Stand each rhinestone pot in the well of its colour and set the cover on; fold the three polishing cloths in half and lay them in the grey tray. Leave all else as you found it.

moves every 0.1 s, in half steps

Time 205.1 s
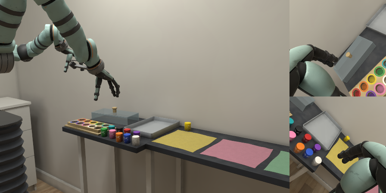C511 R464545507500600500565500576081t513490603i518589604m503590605e416447454 L413525586500600500435500424081t513510603i518411604m503410605e342504613

R496496500 L496496500
B503498500
B512493500
B524487500
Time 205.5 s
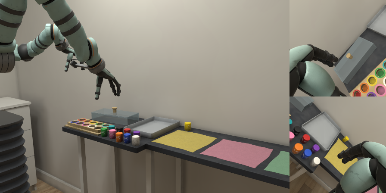C511 R466544508501600500565499576081t513490603i518589604m503590605e418447455 L415525587500600500435500424081t513510603i518411604m503410605e344504614

R510504503 B534481499
B543476499
B549472499
B552471499
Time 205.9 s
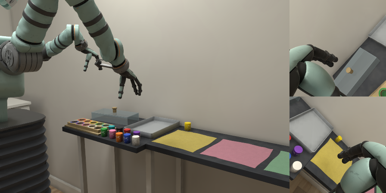C511 R486546515500600500565500576081t513490603i518589604m503590605e438447462 L435525594500600500435500424081t513510603i518411604m503410605e364504621

B553471499
L492494498 B550472499
B543475500
B535480500
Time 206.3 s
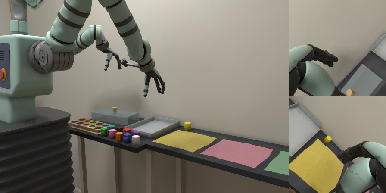C511 R510546524500600500565500576081t513490603i518589604m503590605e460447470 L460526603499600500435499424081t513510603i518411604m503410605e387503629

B526486499
B514493499
hold
hold
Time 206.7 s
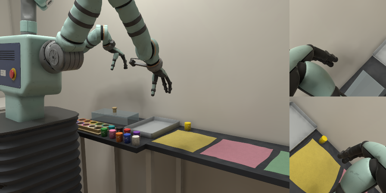C511 R517545526500600500565500576081t513490603i518589604m503590605e467446473 L467525605500600500435500424081t513510603i518411604m503410605e395503633

hold
hold
hold
hold
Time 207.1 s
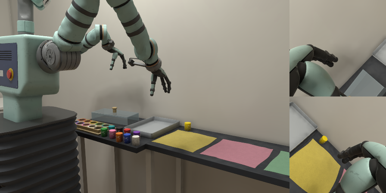C511 R517545526500600500565500576081t513490603i518589604m503590605e468447474 L466525605500600500435500424081t513510603i518411604m503410605e395504632

hold
hold
hold
hold
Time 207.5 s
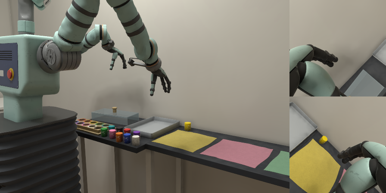C511 R516545526500600500565500576081t513490603i518589604m503590605e468447473 L466525605500600500435500424081t513510603i518411604m503410605e395503632

R495502501500498500500t500505501i500495501m500494500 L486500504500504500500
R494508503500496500500t500511501i500489501m500489500 L473504510500508500500
R488512505500494500500t500511501i500488501m500488500 L457508514500510500500
R481514505500492500500t500512500i500489500m500488500 L443510518500514500500
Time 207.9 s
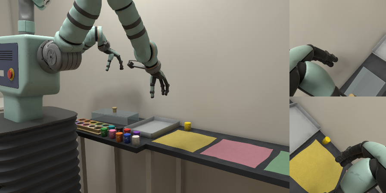C511 R515548527500600500562500578065t513500605i518577606m503578605e469449471 L460527607500600500430500429081t513510603i518411604m503410605e391505636

R477518507500490500500t500506500i500498500m500497500 L429512523500518500500e444538539
R474524508500488500500t500509500i500495500m500497500 L419514524499520502500e432546541
R474526508500488500500t500502500i500499500m500498500 L415516527499522502500e424546539
R477524507501488498500t500503500i500497500m500495500 L417516528499522502500e420546534
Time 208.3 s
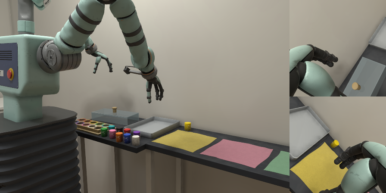C511 R511553528500600500556500583053t513508605i518573606m503574605e474455466 L445530612501600500421501439081t513510603i518411604m503410605e375515645

R476524509501488498500t500503500m500499500 L417518528499522502500e415550527
R474526508500488500500t501516498i500490499m500496499 L417518528501522503500e413550518
R474526508500488500500t500501500i500499500m500498500 L415518527501522503500e408552511
R475526506500488500500t500504500i500496500m500496500 L415516527499522502500e406552503
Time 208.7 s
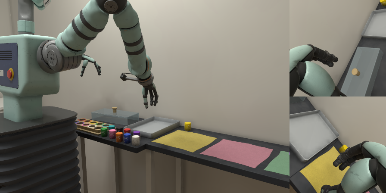C511 R506560530500600500548500588040t513516604i518567605m504570605e478463462 L427535618501600500412501453081t513510603i518411604m503410605e356526650

R475526506500488500500t499493500i500503500m500499500 L417516528499522502500e404552494
R474526508500488500500t500495500i500501500 L417518528499522502500e401552486
R476524509498488499500m500501500 L417518528500522500500e401550475
R477524507500488500500 L417518528502522501500e404548467
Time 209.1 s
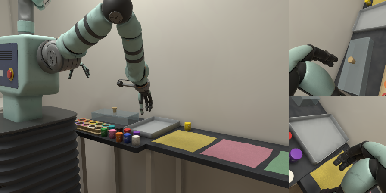C511 R501567533500600500539500592047t513510604i518569605m504569605e482470460 L407539625501600500404501471081t513510603i518411604m503410605e334538646

R477524507500486500500 L417518528501522503500e408546460
R475526506500488500500 L415518527501522503500e413544451
R475526506500488500500 L418518526499522502500e418540445
R477526507500488500500 L418516526499522502500e427534443
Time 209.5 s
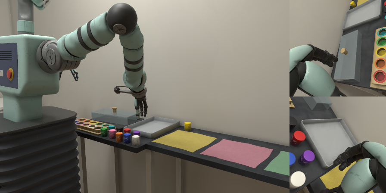C511 R496573534500600500529500596048t513509604i518569605m504570605e486478458 L389543631501600500401501488081t513510603i518411604m503410605e314548635

R477526507500488500500 L417516528501522503500e433528444
R477526507500488500500 L419518527501522503500e441522447
R480522507500490500500 L428516525501520503500e453516454
R483516506500490500500 L437512521499516502500
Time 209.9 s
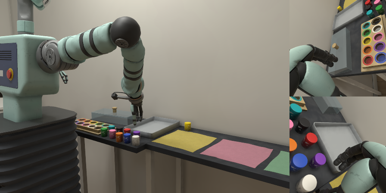C511 R491579536500600500521500598048t513509604i518569605m504570605e488488456 L372547636501600500400501504081t513510603i518411604m503410605e302554623

R486512504500492500500 L452508514499512502500
R489508503 L466504510502510501500
R495502501501498498500 L483502506
hold
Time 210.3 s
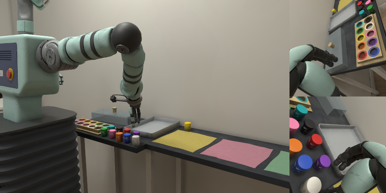C511 R490581537500600500518500598048t513509604i518569605m504570605e489492456 L367549638501600500400501509081t513510603i518411604m503410605e297555619

L498498499
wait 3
L497496498
R498494496 L497494498
hold
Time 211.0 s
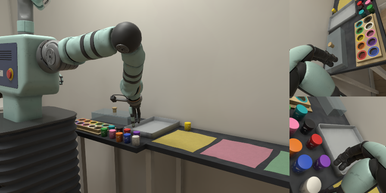C511 R490581537501600500518500598048t513509604i518569605m504570605e489492456 L366548638500600500400500509081t513510603i518411604m503410605e297554619

R498496499
hold
hold
R498506499
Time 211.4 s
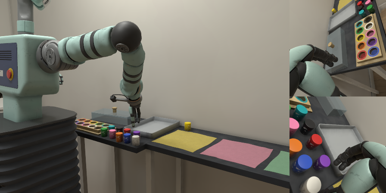C511 R490581537501600500518500598048t513509604i518569605m504570605e489492456 L366548638500600500400500509081t513510603i518411604m503410605e297554619

R498514499
R498524499
R498532499
R498538499499500502500
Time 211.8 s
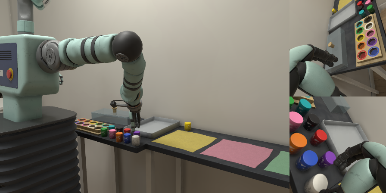C511 R490588537500600500518500598048t513509604i518569605m504570605e489499455 L366548638500600500400500509081t513510603i518411604m503410605e297554619

R498540499
R498538499
R498534499
R498526499
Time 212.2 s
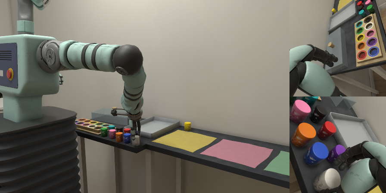C511 R490596537499600500518500598048t513509604i518569605m504570605e490508455 L366548638500600500400500509081t513510603i518411604m503410605e297554619

R498518499
R498508499
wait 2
Rt500503500i500497500m500497500
Rt500506500i500495500m500495500
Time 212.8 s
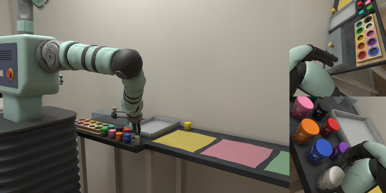C511 R490598537500600500518500598047t513510604i518569606m504569605e489512455 L366548638500600500400500509081t513510603i518411604m503410605e297554619

Ri500495500
Rt500505500i500495500m500495500
Rt500504500i500495500m500495500
Rt500504500i500494500m500495500
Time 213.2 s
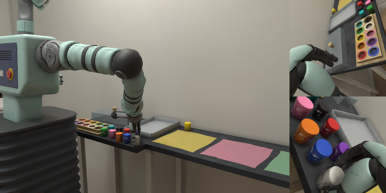C511 R490598537500600500518500598034t513516604i518562606m504563605e489511455 L366548638500600500400500509081t513510603i518411604m503410605e297554619

Rt500504500i500494500m500495500
Rt500504500i500494500m500495500
Rt500499500i500499500m500495500
Rt500504499i500497499m500499500
